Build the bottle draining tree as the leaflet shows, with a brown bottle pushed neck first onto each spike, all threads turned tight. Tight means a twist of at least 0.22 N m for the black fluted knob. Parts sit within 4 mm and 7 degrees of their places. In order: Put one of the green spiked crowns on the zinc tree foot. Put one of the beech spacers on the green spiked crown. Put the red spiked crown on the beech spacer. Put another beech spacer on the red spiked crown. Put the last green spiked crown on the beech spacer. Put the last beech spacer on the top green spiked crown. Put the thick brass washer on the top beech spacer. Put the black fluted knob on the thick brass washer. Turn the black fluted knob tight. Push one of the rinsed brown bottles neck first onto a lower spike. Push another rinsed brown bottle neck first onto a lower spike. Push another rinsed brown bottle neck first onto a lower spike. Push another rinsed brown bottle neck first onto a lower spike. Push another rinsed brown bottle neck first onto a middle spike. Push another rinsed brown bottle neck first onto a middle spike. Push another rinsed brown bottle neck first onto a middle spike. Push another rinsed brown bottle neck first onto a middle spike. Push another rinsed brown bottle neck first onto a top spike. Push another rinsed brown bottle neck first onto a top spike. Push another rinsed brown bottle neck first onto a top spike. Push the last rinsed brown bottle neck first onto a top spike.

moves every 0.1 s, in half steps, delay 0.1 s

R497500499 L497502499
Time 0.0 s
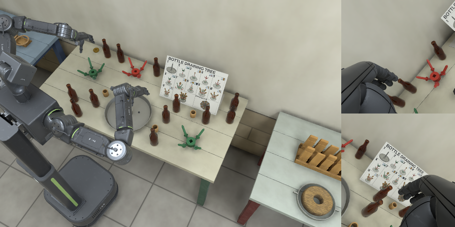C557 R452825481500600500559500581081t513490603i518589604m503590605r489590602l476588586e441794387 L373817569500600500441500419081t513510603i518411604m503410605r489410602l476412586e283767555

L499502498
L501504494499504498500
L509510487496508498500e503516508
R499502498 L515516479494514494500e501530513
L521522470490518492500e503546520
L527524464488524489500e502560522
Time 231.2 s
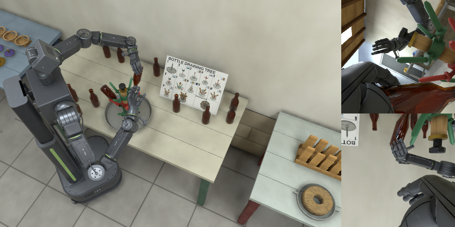C557 R454833498552438558454537581081t512493604i517586605m503586605r490586602l477584588e396875400 L441874568540573445507557581044t512489604i517431605m503433606r490436602l477438592e358835604

L493512493
L493512493
L493512493
L495512492
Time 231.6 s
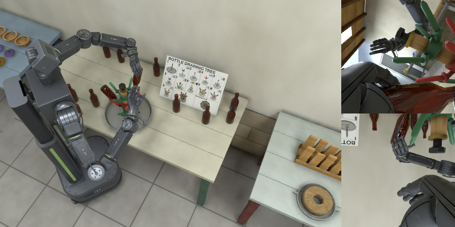C557 R454833498552438558454537581081t512493604i517586605m503586605r490586602l477584588e396875400 L441876567539573445507558581044t512489604i517431605m503433606r490436602l477438592e358836604

L495512492
L495512492
L494510494t503464488
hold
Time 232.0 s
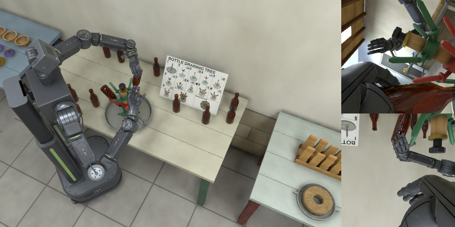C557 R454833498552438558454537581081t512493604i517586605m503586605r490586602l477584588e396875400 L440878566539573445507558581044t512489604i517431605m503433606r490436602l477438592e357837604

hold
hold
L493518488
L487538475
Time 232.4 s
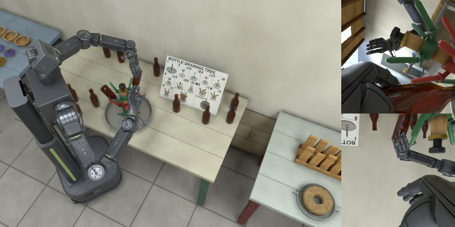C557 R454833498552438558454537581081t512493604i517586605m503586605r490586602l477584588e396875400 L440878565539573445507558581044t513489604i517431605m503433606r490437602l477438592e357837604

L480556465
L477560460
L480554465
L486540474
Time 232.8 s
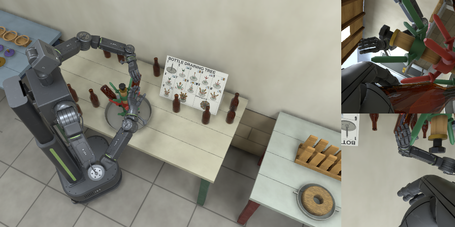C557 R454833498552438558454537581081t512493604i517586605m503586605r490586602l477584588e396875400 L437886561539573445507558581044t513489604i517431605m503433606r490437602l477438592e356841604

L490524485
hold
hold
hold
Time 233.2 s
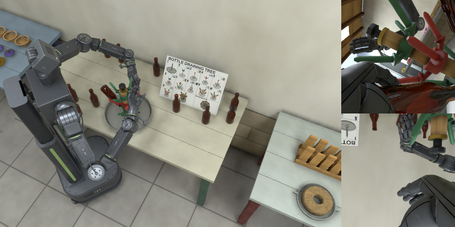C557 R454833498552438558454537581081t512493604i517586605m503586605r490586602l477584588e396875400 L436891557539573445507558581044t513489604i517431605m503433606r490437602l477438592e355844603

hold
Lt501472493i499515498m500510498r500503500
L497502499t500490499i500505500m500503500r500501500
L497500499t500501500i500499500m500499500r500499500l500499500
L496500500t500501500i500499500r500499500l500498500
L496498500t500501500i500498500m500498500r500498500l500497500
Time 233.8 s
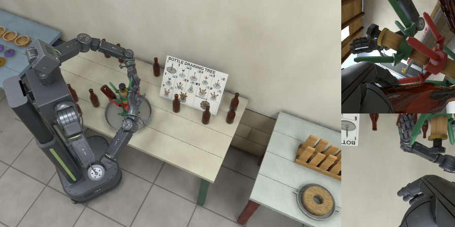C557 R454833498552438558454537581081t512493604i517586605m503586605r490586602l477584588e396875400 L436891558539573445507558581047t512490604i517431605m503432606r489436602l477438592e355844604

L495496503t500501500i500498500m500498500r500497500l500497500
L490486511t501505500i500494500m500494500r500493500l500493500
L482472521t501511500i500490500m500490500r500488500l500486499
L471454537t500514500i500487500m500486500r500484500l500483497
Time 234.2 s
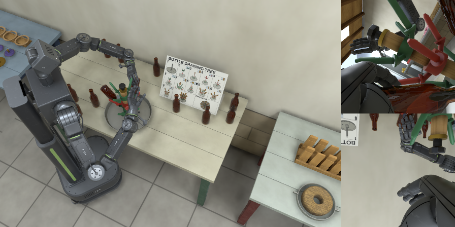C557 R454833498552438558454537581081t512493604i517586605m503586605r490586602l477584588e396875400 L435890558539573445507558581052t512493604i517428605m503429606r489432602l476434592e354843604

L459444552494498499500t500515499i500490500m500484500r500482500l500484494
L446448565480488498500i500492498m500489499r500489500
L430460572464480499500r500493500l500494497e409500536
L414476582445468499500
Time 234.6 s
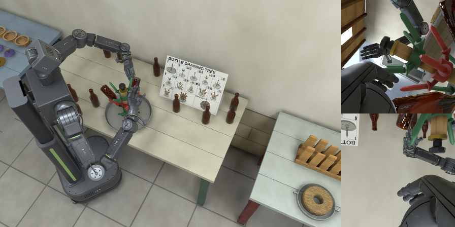C557 R454833498552438558454537581081t512493604i517586605m503586605r490586602l477584588e396875400 L429882565541571443506560580081t513509604i517414605m503412606r489413603l477417588e347839609

L402488592431460499500
L393498597422454499500l500498499
L390504600419450499500
L391508601417448500500
